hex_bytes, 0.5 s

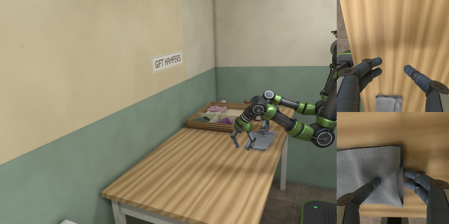R 586 701 1666, -4 100 -7, 50 8 86, 47, tips 0 -32 145, 12 31 146, -12 31 146. L 337 602 1265, 0 100 0, -83 0 55, 43, tips 0 31 145, 12 -29 147, -12 -29 147. Base. Camera 1500, -2 29 96, 100 8 0

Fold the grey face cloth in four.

8007A780983980B800C2B8008498048007C58018007B2801800800800800800800A9D800800800800800800800800800800800800
